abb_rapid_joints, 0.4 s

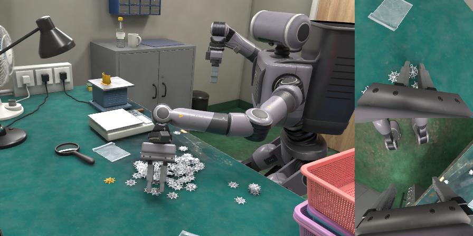R joints 119 3 -85 88 -61 97 -92, 339 37 960, 0 0 -100, 0 100 0, 94. L joints 71 62 -60 56 40 -92 -96, 471 689 793, -4 58 -82, 100 9 1, 24. Torso joints 198. Camera 341 1413 1300, 10 -92 -37, -99 -13 5
T_ROB_R: MoveAbsJ [119.0,3.0,-85.0,87.6,-61.2,97.0,-92.3], vmax, fine, tool0;
T_ROB_R: g_MoveTo 94.0;
T_ROB_L: MoveAbsJ [71.4,62.2,-60.4,56.4,40.4,-92.4,-95.8], vmax, fine, tool0;
T_ROB_L: g_MoveTo 23.9;
Set_torso [198.2];

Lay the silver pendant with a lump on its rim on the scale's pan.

T_ROB_L: MoveAbsJ [73.3,60.0,-60.3,59.4,39.6,-95.8,-95.7], vmax, fine, tool0;
T_ROB_L: g_MoveTo 0.0;
